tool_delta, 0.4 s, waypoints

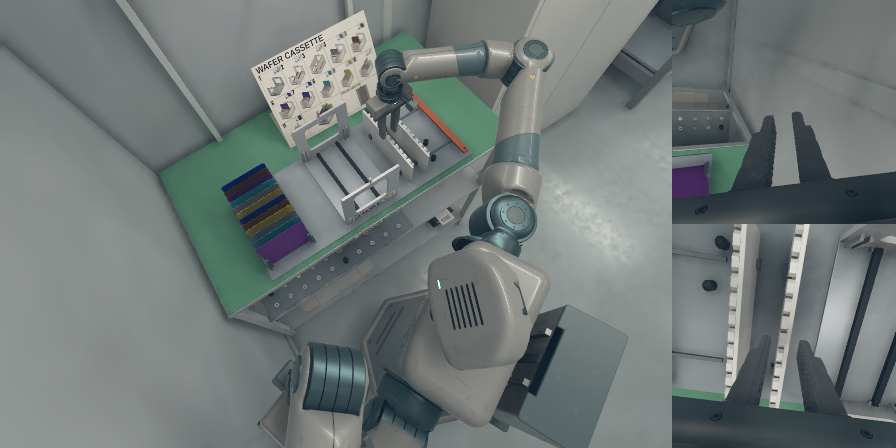R 56 950 692, 0 100 0, -85 0 -53, 32. L -160 644 -61, -40 90 -18, -55 -39 -74, 20. Base. Camera 1948, -11 92 37, 99 12 0

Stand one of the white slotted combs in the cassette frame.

R500500552500500500500 L500500500500500500500 B500500500
